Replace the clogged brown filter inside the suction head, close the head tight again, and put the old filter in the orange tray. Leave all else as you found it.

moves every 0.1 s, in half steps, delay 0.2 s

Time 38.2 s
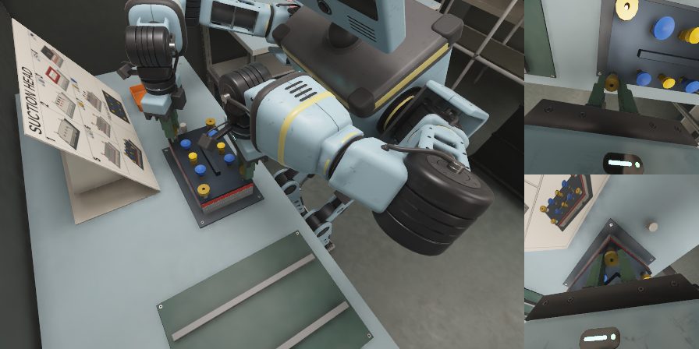C553 R452625376500600500511500599024e453581452 L499625347500600500456500590023e555568293

R474500530500464500500 L538502451500494500500
R474500530500464500500 L539514449500494500500e555512471
R474500530500464500500 L537528455501494498500
R474500530502462501500e497502528 L526544470
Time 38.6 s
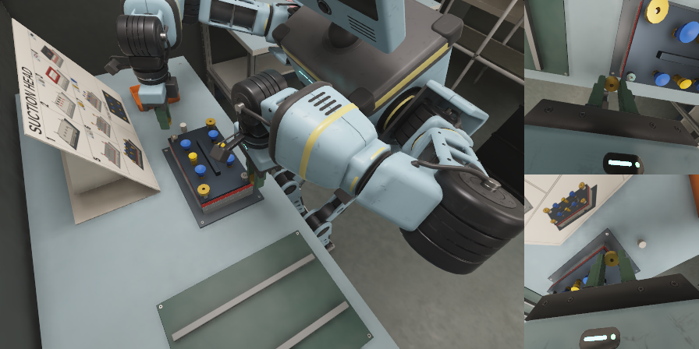C553 R447624383500600500487500599024e452582457 L505624339500600500452500588023e564570287

R474508530502464501500e497504528 L514560483498498499500
R477540525500470500500e494522525 L505566493
R482572522500476500500e491538526 L501564498
R489586512500486500500e494538515 L500550500
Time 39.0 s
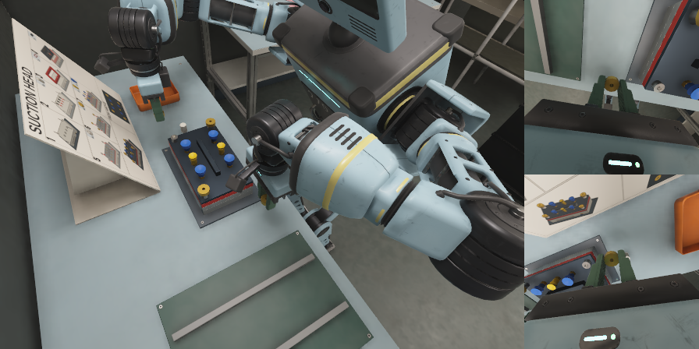C553 R441625389499600500460500591024e451584463 L511634331500600500450500586023e571575282

R498586503 L500540500
R501564498 L500526500
R500538500 L500516500
R500518500
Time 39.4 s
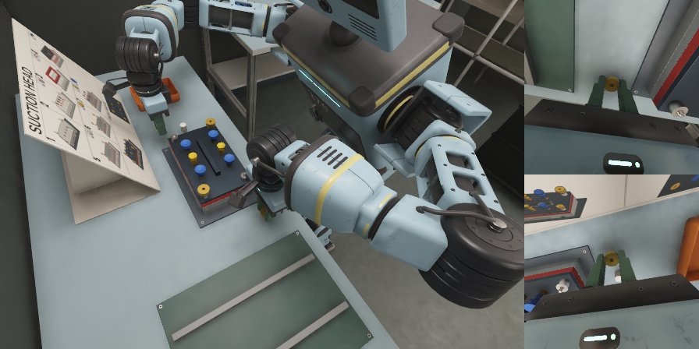C553 R439642392500600500449500586024e450592467 L511645331500600500450500586023e569580281

R500506500500500500513 L500502500502500501513
hold
L500500500500500500500
L500500500
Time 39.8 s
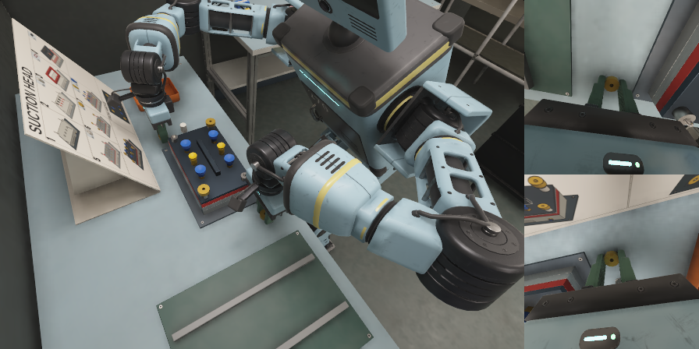C553 R438648392500600500449500586029e450595467 L511647331500600500450500586030e569581281

hold
hold
R500478500 L500478500
R500454500 L500454500
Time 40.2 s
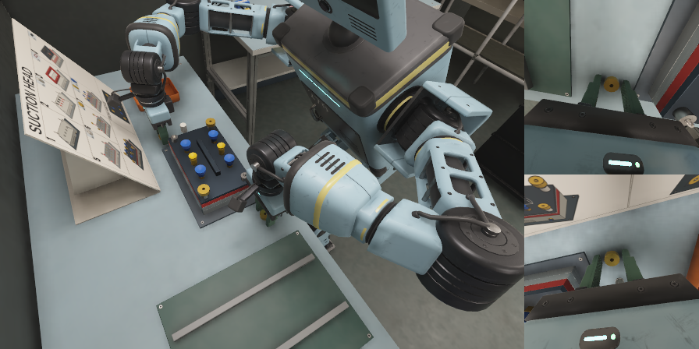C553 R439648392500600500449500586037e450595467 L511648331500600500450500586036e569581281

R500430500 L500430500
R505418496 L498418503
R518422478 L483422520e485456521
R535438461 L469436540
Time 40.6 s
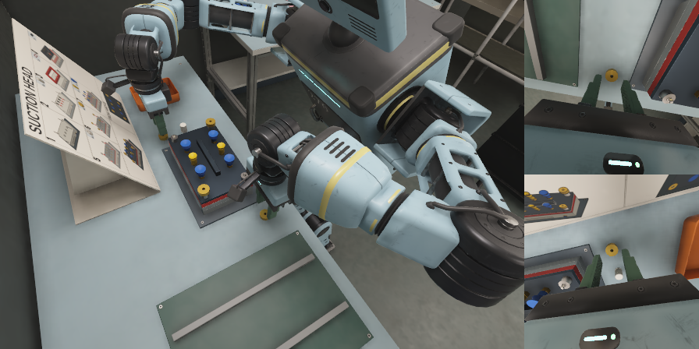C553 R439636392500600500449500586037e450591467 L511636331500600500450500586036e571578281

R549464444e510472448 L455462556
R555492436e510484441 L448490563
R545514446e508498451 L457514553
R530528465500500500493 L472528536500500500493
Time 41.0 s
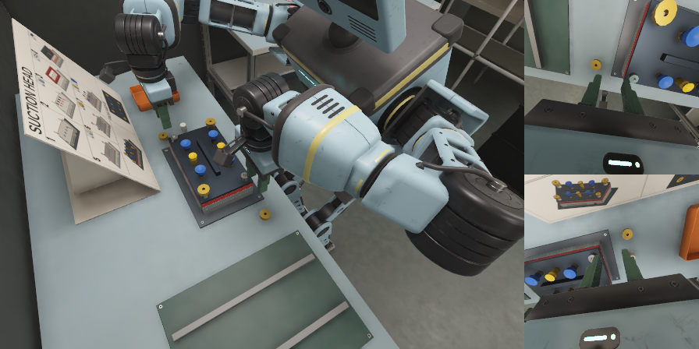C553 R447625382500600500449500586037e452584459 L503625341500600500450500586036e563569287

R514534483 L486534517
R503532495 L497532505
R500520500 L502518501
L500506500
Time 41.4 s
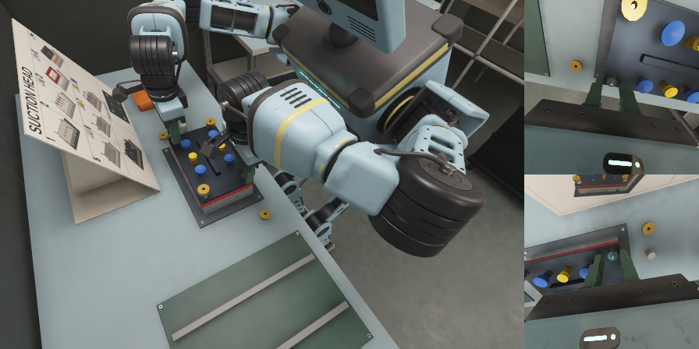C553 R452631376500600500449500586030e453585451 L498631348501600500450500586029e553570293

hold
hold
R500500500500500500479 L500500500500500500479
hold
hold
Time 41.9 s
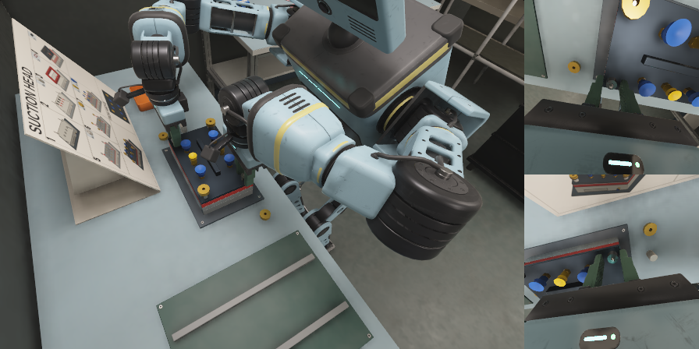C553 R452632376500600500449500586028e452586451 L498632348500600500450500586029e553571293

hold
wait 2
R501478498 L501482498
R500458503 L500466497
R494456518 L501460491
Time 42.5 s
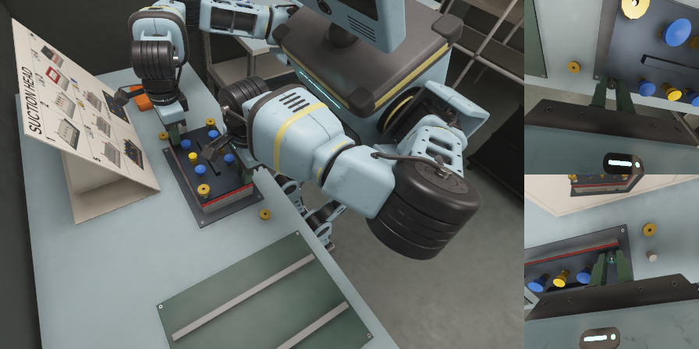C553 R452632376500600500449499586017e452586451 L498632348500600500450500586017e553571293

R488468538 L505466479e521484495
R475484566 L508480454e536494481
R469496588 L513498433e545508471
R465502600 L517516421
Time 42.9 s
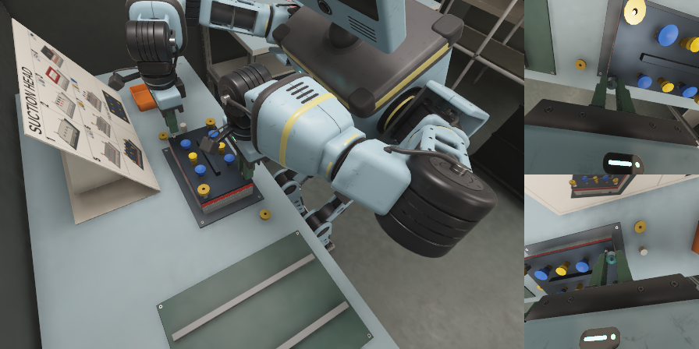C553 R451624380500600500449500586017e452583455 L499625345500600500450500586017e556568292

R465510598 L516532426
R471538582 L512556449
R480570559e503532558 L506578475
R488588531e501534537 L503580490
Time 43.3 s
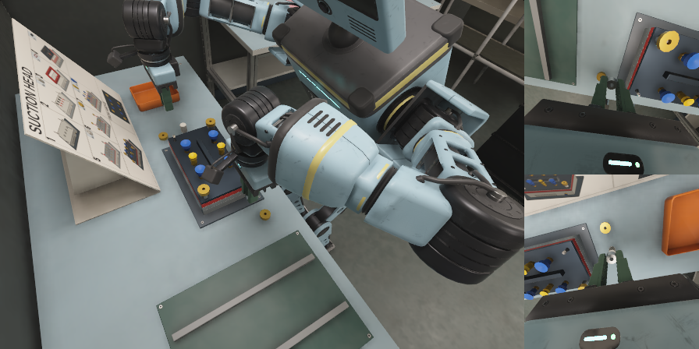C553 R444625401500600500449500586017e451585475 L502627330500600500450500586017e566573285

R496586509e498536516 L501568498e493524495
R500564500e498528506 L500546500
R500538500 L500526500
R500518500 L502514501
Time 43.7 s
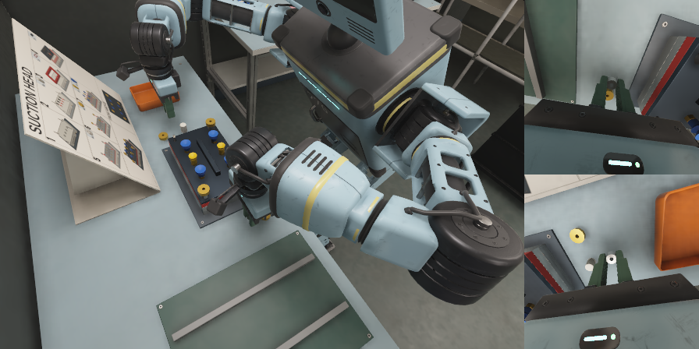C553 R441642409500600501449499586017e452593484 L502644326500600500450500586017e566580282

R500506500498500499512 L500504500500500500512
hold
R500498500500500500500
hold
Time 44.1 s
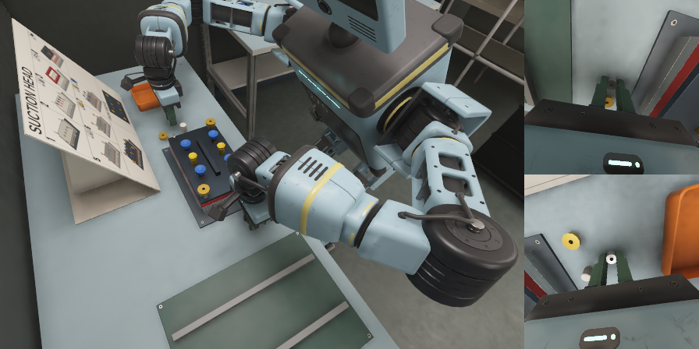C553 R441647409500600500449500586021e452595484 L502647326500600500450500586022e566582282

hold
hold
R500480500500508500500 L500480500500502500500
R500460500500522500500 L500462500500512500500
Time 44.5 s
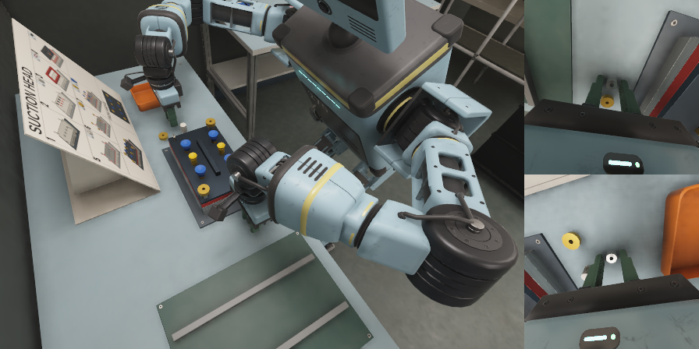C553 R441647409500600500449500586029e452595484 L502647326500600500450500586029e566582282

R500452500500554500500 L500458500500542500500
R500454500500584500500 L500462500500570500500
R500454500500596500500e502470497 L498464499500584500500e500492503
R501454498500600500500e505468496 L500464500501588498500e502492501
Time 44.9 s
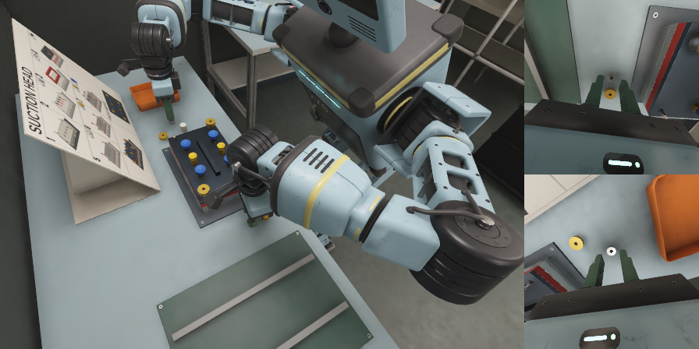C553 R441639409500600500477500597029e452592484 L502640326500600500470500595029e566580282

R504456498500602500500e503472495 L500462500501590498500e502494501
R504462498500602500500e503476495 L498464499500588500500e498494503
R509466494500602500500e505476493 L494466501500588500500e496494502
R516472492500602500500e504476491 L493470503500590500500e493498503
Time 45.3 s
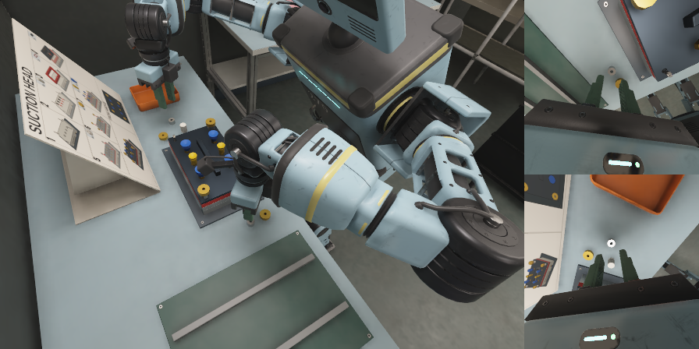C553 R442629409500600500550500587029e452586483 L502632326500600500535500594029e567579283

R520478490500602500500e503478490 L490474503500590500500e485502507
R525484486500602500500e504480488 L485478504500590500500e483500507
R530490482500600500500e503480485 L481482506500588500500e480502508
R534494480500600500500e503480482 L477486508500588500500e476504510
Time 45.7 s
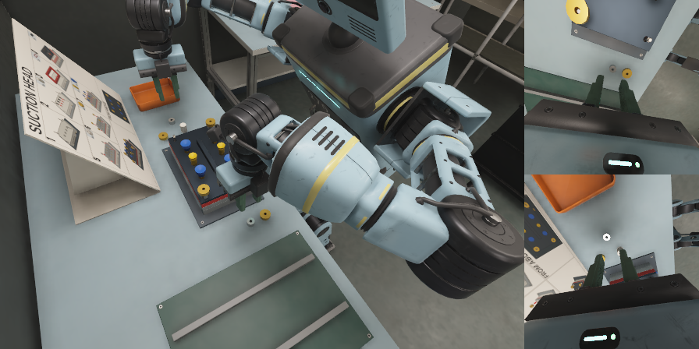C553 R445623406500600500596500527029e453581481 L500625327500600500586500550029e565578283

R536496477500602500500e504478481 L473490510500590500500e470508511
R538500478500602500507 L471494509500588500500e468506514
R539502476499602502500 L467498508500588500500e467506516
R541502477500602500500 L465500512500588500500e466506517
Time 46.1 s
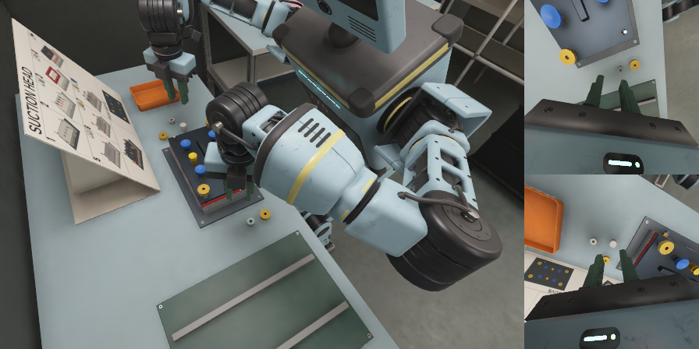C553 R453622402500600500588500452029e454577478 L495622329500600500599500485029e560579285

R539502479500600500500 L465500512500588500500
R538500478500600500500 L465500512500588500507
R539500476500602500500 L462502512500590500500
R539500476500602500500e513468472 L462502512500590500500e468506521
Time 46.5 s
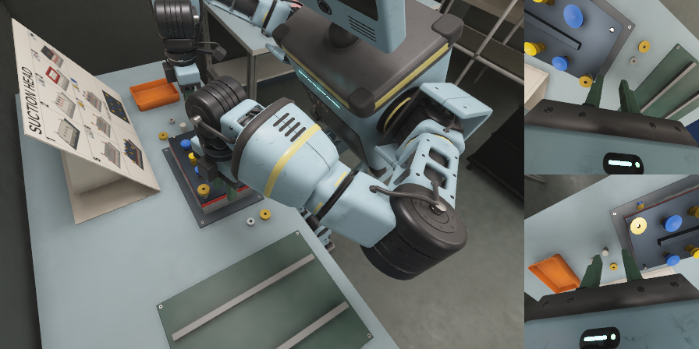C553 R462622397500600500530500405036e455572473 L488622331500600500568500427029e553581289

R538502478500600500500 L465500512500586500500e471504521
R538500478499596502500 L467500511500580500500e474506519
R530500482500578500500 L474502509500564500500e480508515
R518500488500554500500 L484500506500544500500e487500511
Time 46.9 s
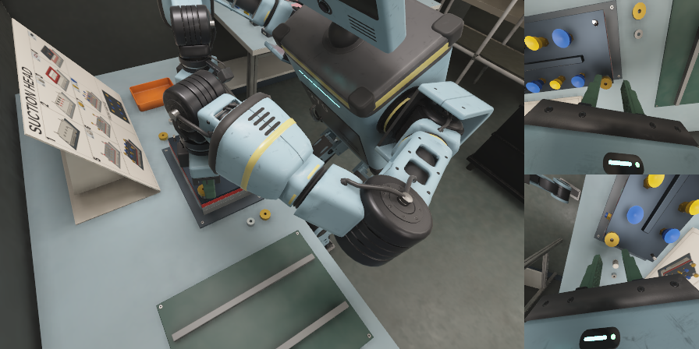C553 R470623391500600500456500410036e458565467 L480622334500600500509500400036e545583294

R509500494500528500500 L493500503500522500500e494500505
R504500498
L500500500
hold
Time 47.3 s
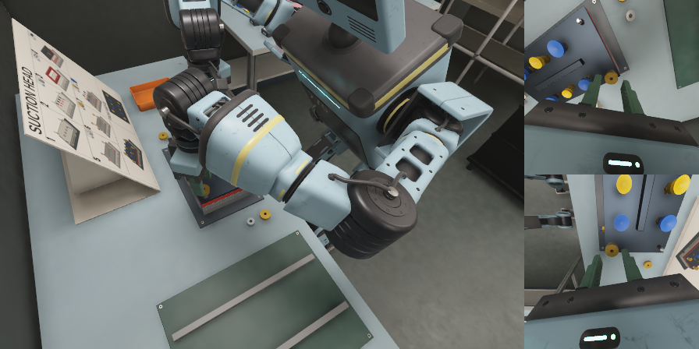C553 R474623389500600500428500430036e460561463 L477623335500600500481500402036e542583296

hold
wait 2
R500506500500506500500 L500506500500504500500
R500512497500514500500 L500512500500510500500
R500516497500516500500 L499516502500512500500
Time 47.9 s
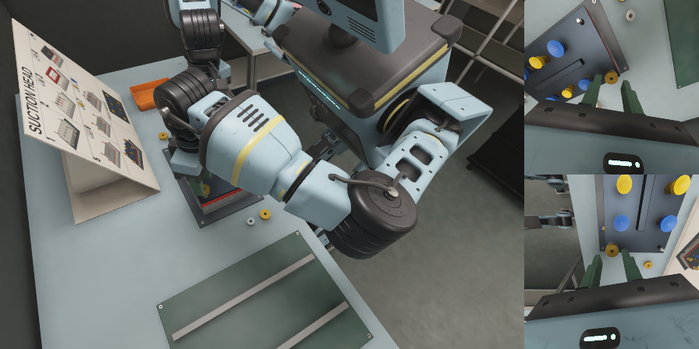C553 R474622389500600500429500430036e460561463 L477623335500600500481500402036e542584296

R501516498500516500500 L499516502500512500500
R501516498500516500500 L500518500500514500500
R500516500500516500500 L500516500500514500500
R500514500500516500500 L500514500500512500500
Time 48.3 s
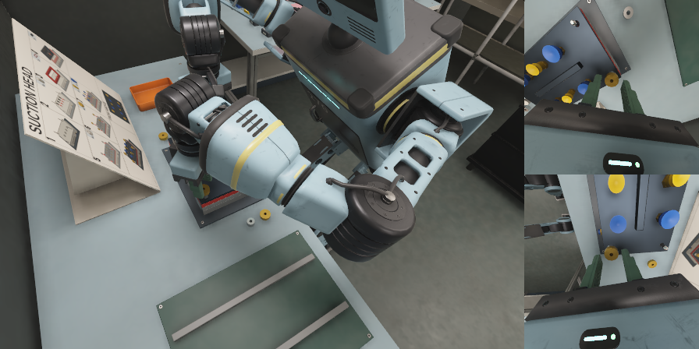C553 R474626388500600500421500438036e460562463 L476626335500600500473500404036e542585296

R500512500500514500500 L500512500500508500500
R500508500 L500508500500504500500
hold
hold
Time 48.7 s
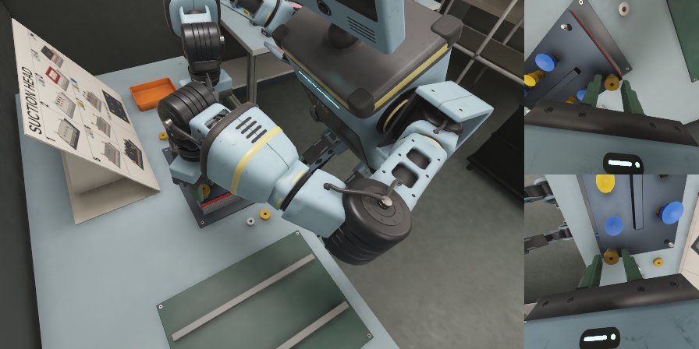C553 R474629388500600500415500448036e459562462 L476629335500600500465500406036e542587295

R500500500500500500495 L500500500500500500495
hold
hold
hold
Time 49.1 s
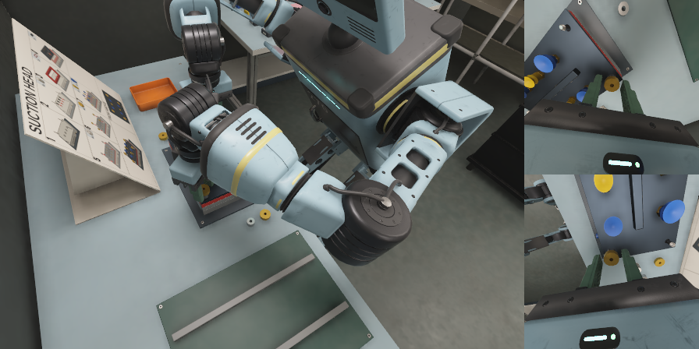C553 R474629388500600500414500449031e459562462 L476629335500600500464500407031e542588295

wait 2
R500498500500480500483 L500500500500480500483
R500498500500458500500 L500498500500458500500
R500498500500428500500 L500498500500428500500e502490501
R500498500500402500500 L500498500500404500500
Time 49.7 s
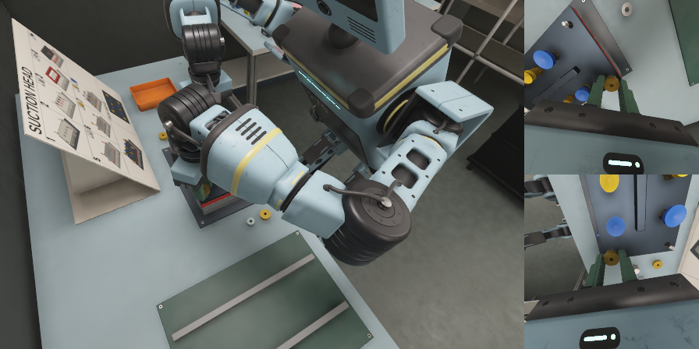C553 R474629388500600500420500440025e459563462 L476629335500600500474500403025e542588295

R500498500500392500500e490520500 L500498500499392502500e506488499
R501498498501392498500 L500498500499390502500
R503498500501390498500 L500498500499390502500e506488499
R503498500501390498504 L500498500499392502504
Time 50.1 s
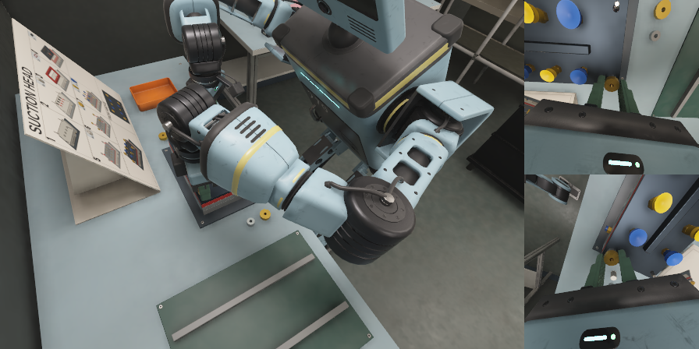C553 R474629388499600500480500402025e457567462 L476629335500600500545500411025e542586295

R503498500501390498500e493520500 L500498500499390502500e503486500
R502498501501390498500 L500498500500390500500
R502498501501392498500 L500498500500392500500e503484502
R502498501501392498500 L500498500499392502500
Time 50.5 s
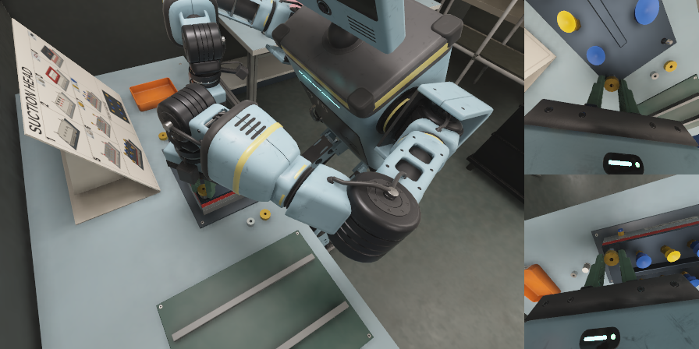C553 R474629388499600500559500419025e455572462 L476629335500600500596500473025e543583295

R502498501501390498500e495516497 L500498500499390502500
R502498501501390498500 L500498500499390502500
R502498501501390498500 L500498500500390500500e503486502
R502498501501390498500 L500498500500390500500
